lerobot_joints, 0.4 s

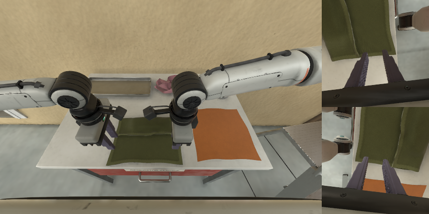R joints 94 24 -103 121 88 -78 6, 329 -53 892, 0 1 -100, 100 0 0, 35. L joints 85 52 -93 131 83 -86 -10, 327 180 893, 0 -1 -100, -100 0 0, 35. Torso joints 368. Base. Head 0 52. Camera 145 0 1330, 62 0 -79, 0 -100 0
{"right_j1.pos": 94.3, "right_j2.pos": 24.0, "right_j3.pos": -102.5, "right_j4.pos": 120.5, "right_j5.pos": 87.7, "right_j6.pos": -78.2, "right_j7.pos": 6.5, "right_grip.pos": 27, "left_j1.pos": 84.6, "left_j2.pos": 51.8, "left_j3.pos": -93.2, "left_j4.pos": 131.4, "left_j5.pos": 82.8, "left_j6.pos": -86.4, "left_j7.pos": -10.1, "left_grip.pos": 27, "t1.pos": 367.8, "forward.pos": 0.0, "left.pos": 0.0, "turn_left.pos": 0.0, "pan.pos": 0.1, "tilt.pos": 51.9}

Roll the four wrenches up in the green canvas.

{"right_j1.pos": 94.0, "right_j2.pos": 22.8, "right_j3.pos": -102.1, "right_j4.pos": 116.4, "right_j5.pos": 88.4, "right_j6.pos": -78.4, "right_j7.pos": 3.6, "right_grip.pos": 50, "left_j1.pos": 84.5, "left_j2.pos": 49.4, "left_j3.pos": -92.8, "left_j4.pos": 127.5, "left_j5.pos": 83.2, "left_j6.pos": -86.4, "left_j7.pos": -11.7, "left_grip.pos": 50, "t1.pos": 367.8, "forward.pos": -0.2, "left.pos": 0.0, "turn_left.pos": 0.0, "pan.pos": 0.1, "tilt.pos": 52.1}
